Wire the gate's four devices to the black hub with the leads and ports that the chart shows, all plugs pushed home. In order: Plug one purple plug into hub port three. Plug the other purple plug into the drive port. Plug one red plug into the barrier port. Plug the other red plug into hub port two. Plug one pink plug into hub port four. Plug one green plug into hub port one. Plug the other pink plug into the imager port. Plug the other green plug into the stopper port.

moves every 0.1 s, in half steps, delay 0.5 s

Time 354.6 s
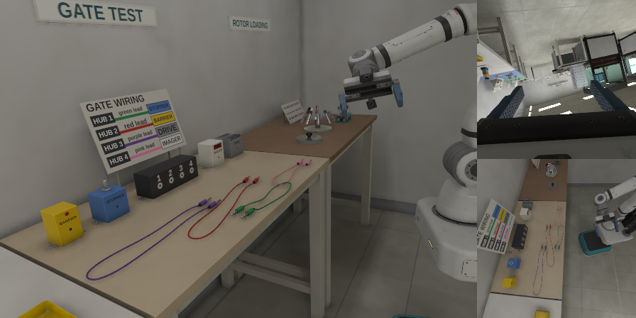C517 R571535449478538410594484470110e671486480

hold
B501500504
B503500514
B505500529
B508500547
R501500498 B511501565
B515501580
R499500498 B516501593
R501500498 B517501604
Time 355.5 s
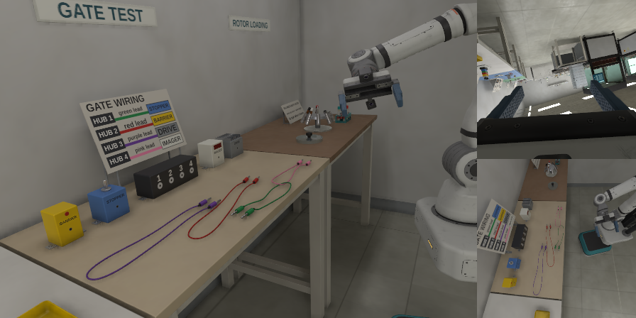C517 R571535448479538410594484472110e670486480

B517502610
R501502498500498500500 B517502613
B516502615
B515503608
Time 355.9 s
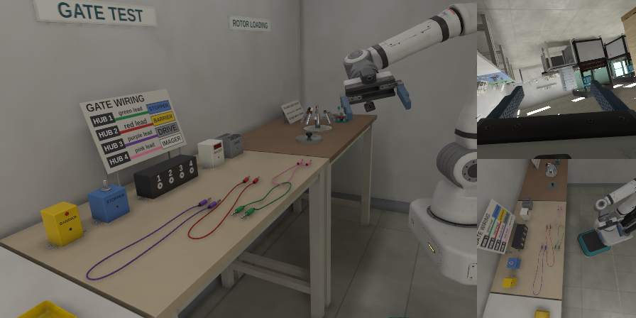C517 R571535435492538408597484485110e665486481

R499500498 B513503597
B509501583
R503496505 B507503567
B504503547
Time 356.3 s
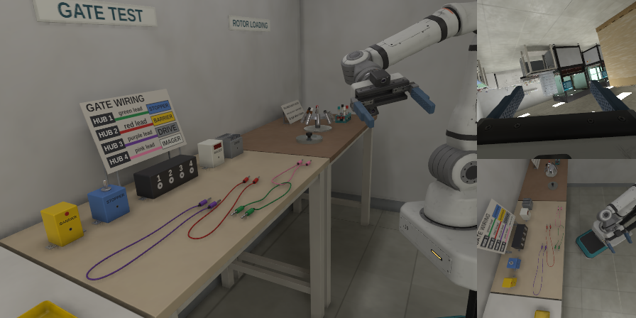C517 R576535418510538408599484504110e660486481

R498500501500502500500 B502503529
R502498507 B507504517
B516504509
R494502498 B527503503
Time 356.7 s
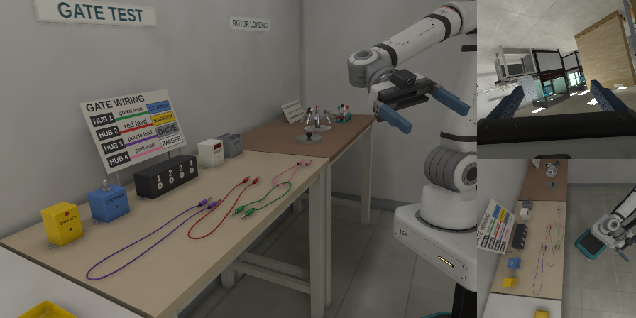C517 R585535401529538412596484524110e653486480

B536502497
B544501493
B549500492
B553500492
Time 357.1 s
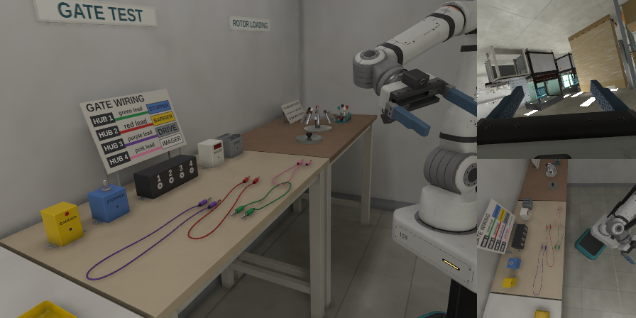C517 R587535397532538413595484528110e653486479

B554500492
B553500492
B549499492
B543499492
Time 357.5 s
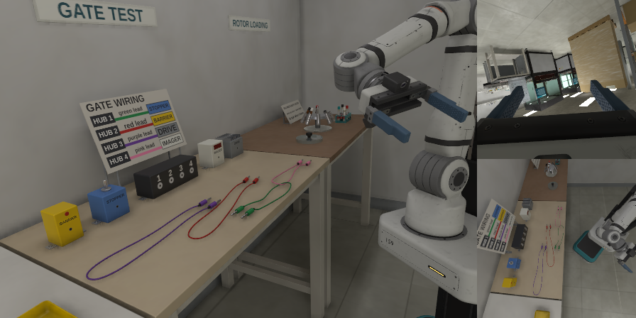C517 R573535391533538414594484529110e639486474

B535499492
B526499492
B515499492
B506499489
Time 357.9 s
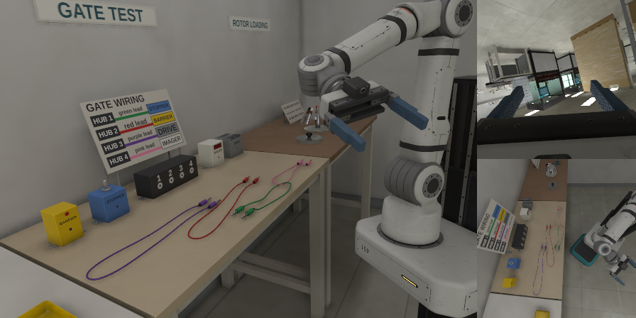C517 R551535383534538414594484529110e615486465

B503498481
R501500502 B505498468
B508498452
R498500501 B510498436
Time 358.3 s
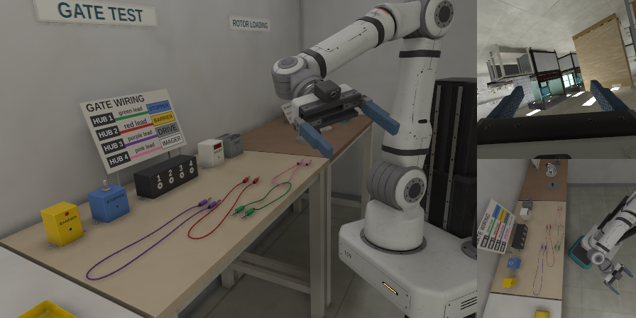C517 R540535379533538414594484529110e604486462

B512498420
R498500501 B514497408
B516498398
B516498391
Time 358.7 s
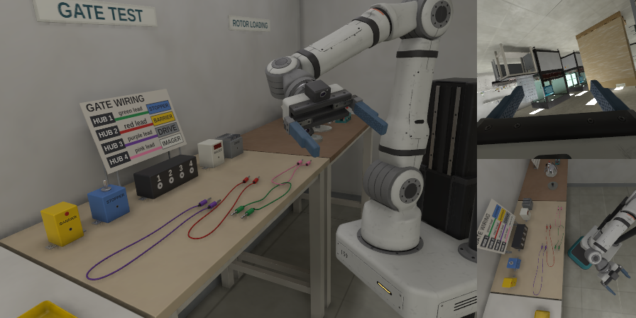C517 R534535382529538412596484525110e602486461

R499500502500502500500 B516498388
B515498387
B515496393
B512497403
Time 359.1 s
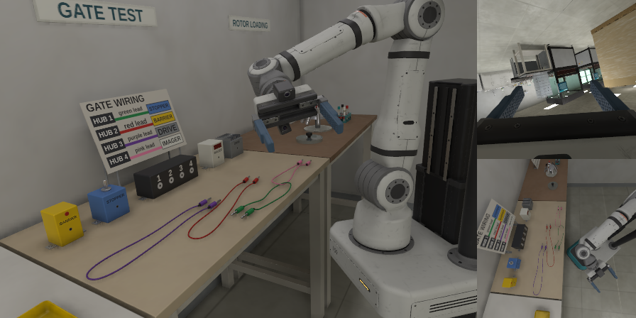C517 R519535392516538409598484511110e598486460

B509497415
B509495435
B506496454
R502500494500498500500 B502496470
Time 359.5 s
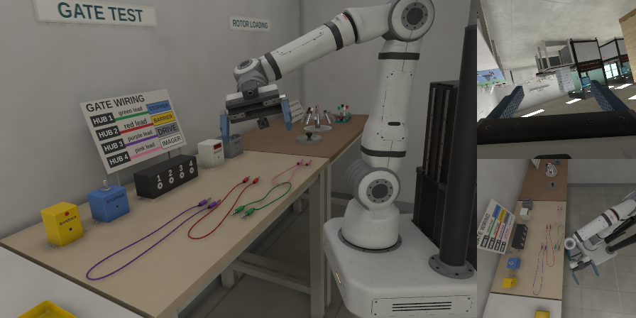C517 R497535413494538408598484486110e590486460

R504498495
hold
hold
R501500498
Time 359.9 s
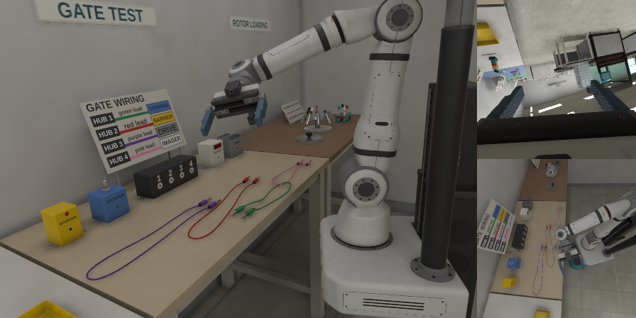C517 R488535427480538410595484472110e587486460

hold
hold
B500500500
R500508500e500508500
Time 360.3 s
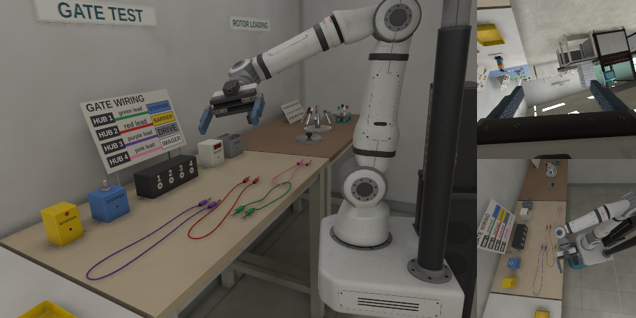C517 R487535429479538410594484471110e586486460

R500522500e500522500
R500538500e500536500
R500550500e498544501
R500554500e498546501
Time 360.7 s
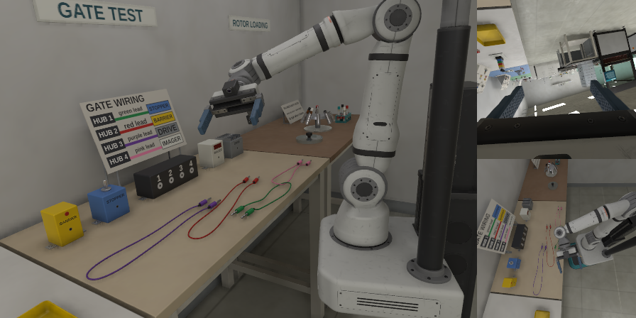C517 R487535429479538410594484471110e586486461

R500552500e498544499
R500546500e500544500
R500542500e500544500
R500540500e502544501
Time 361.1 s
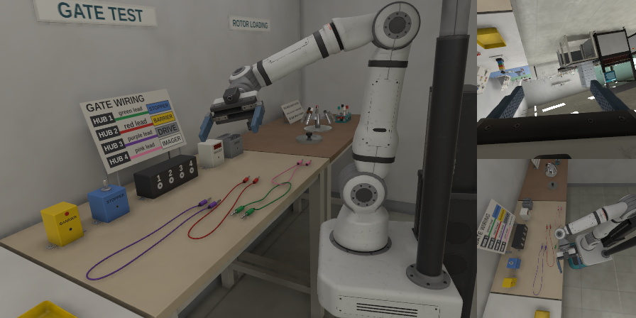C517 R487540429479538410594484471110e586490461

R500542500e500544500
R500544500e500544500
R500542500e500544500
R500538500e502544501
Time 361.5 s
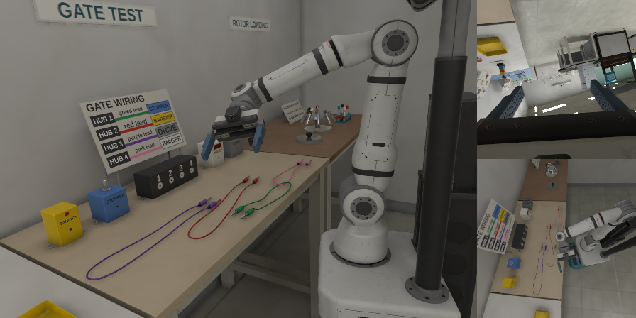C517 R487551429479538410594484471110e586499461

R500530500e504544499
R500518500e504530499
hold
hold
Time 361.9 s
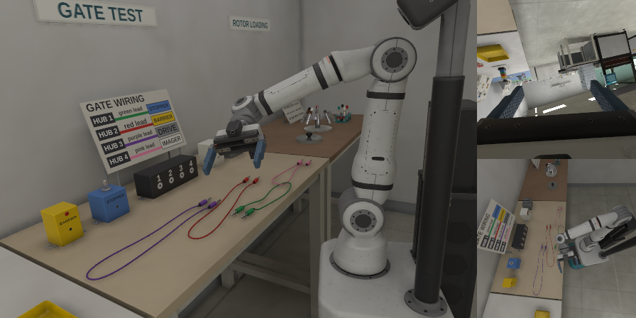C517 R487561429479538410594484471110e586510461

R491510516509500496460
R485522531521500491460
R477530545530502488460
R475532551535502487460
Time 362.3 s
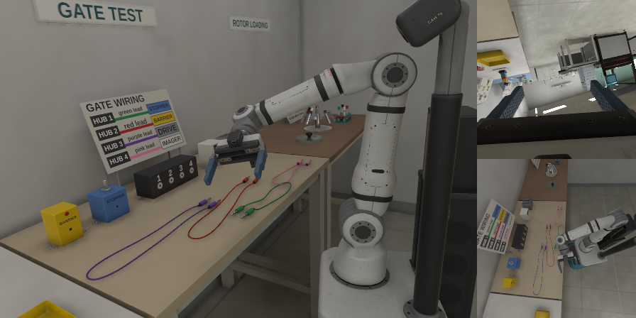C517 R487565429479538410594484471110e587516461

R472534556537502487460
R472536556537500486460
R474536557537500486460
R474534557537502486460
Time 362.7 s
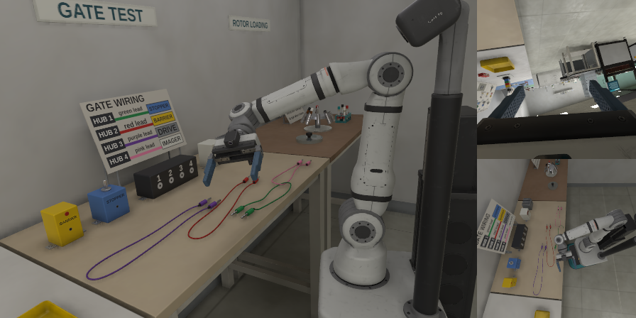C517 R485567433480547414594483469102e585516461

R474532557537502486500
R474532557537502486500
R473532559537500486500
R473532559537500486500
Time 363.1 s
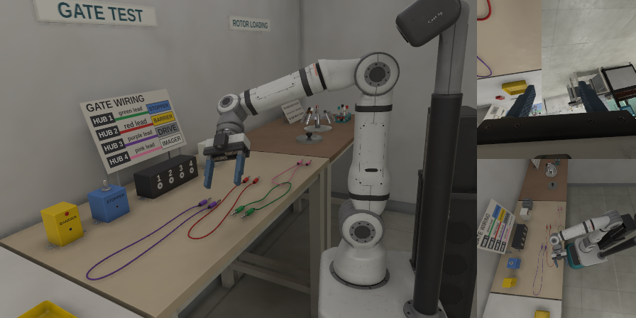C517 R480574444486569429592482464066e578515463

R473532559537502486500
R475532559537502486500
R475530559537502486500
R475528559537500486500
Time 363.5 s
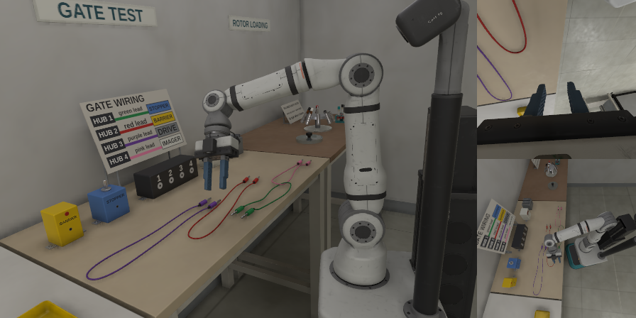C517 R474582458494588452589483458030e567515465

R475528559537500487500
R475528559537500487500
R475528559539502486500
R474526561539502486500
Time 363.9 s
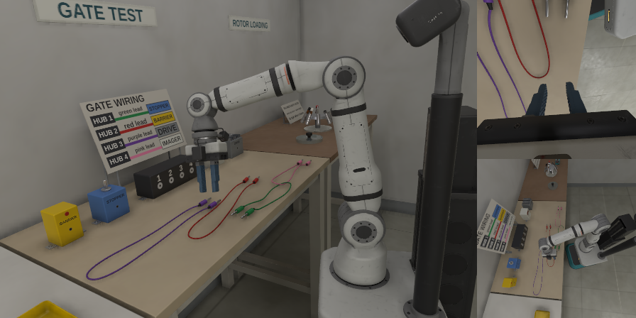C517 R469587469503596473587485454030e559516466

R475524559537500486500
R475524559537500486500
R475526559537502486500
R475524559537502486500
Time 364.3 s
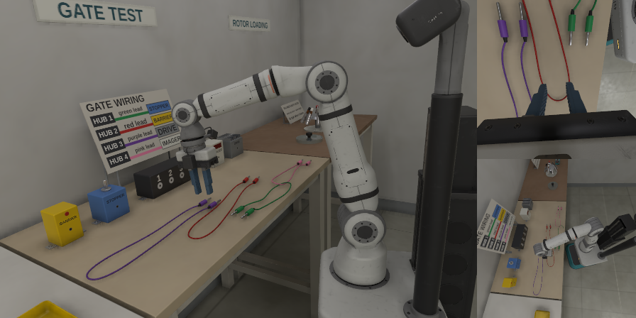C517 R464593481512599498586489450030e549518467

R475522559537500486500
R474520555535500487500
R479518546530500490500
R486512534523500492500
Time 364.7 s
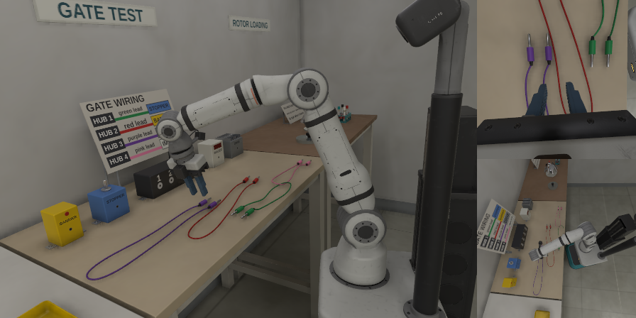C517 R458599495524593527584494447030e534522468

R493506517
R498500506504500499500
hold
hold
